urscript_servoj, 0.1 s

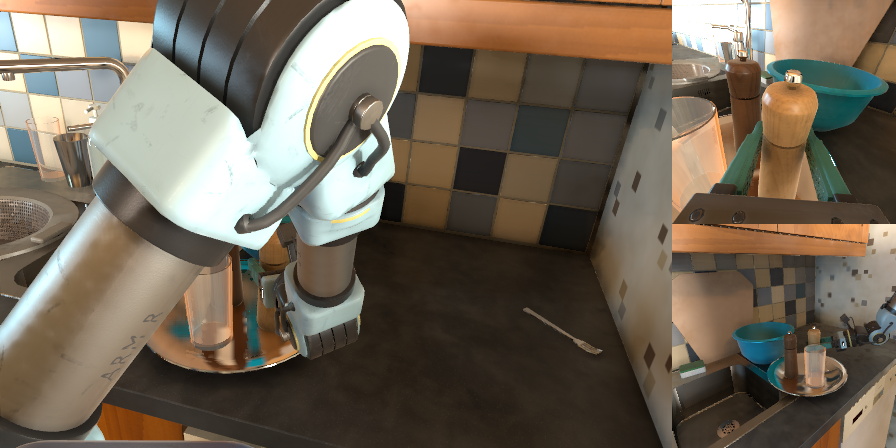R joints 101 33 36 132 110 50 11, 519 -529 104, 96 -15 -25, -16 -99 0, 46. Torso joints 631. Camera -104 -271 504, 77 -46 -44, -49 -87 5
servoj([1.7679, 0.5823, 0.6289, 2.3011, 1.9236, 0.8788, 0.1975])
rq_move(109)
set_torso([0.631])

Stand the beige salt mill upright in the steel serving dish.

servoj([1.7679, 0.5809, 0.6292, 2.3026, 1.9245, 0.8789, 0.1975])
rq_move(39)
